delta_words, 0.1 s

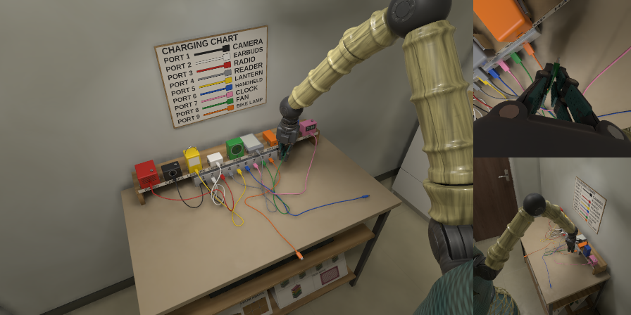R 162 755 902, -5 100 3, 91 5 -41, 8. Base. Camera 852, -4 64 76, 100 5 0

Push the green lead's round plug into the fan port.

R left 19 up 33 near 32 tipaway 3 ccw 6 tipright 4 close 8 B500500500
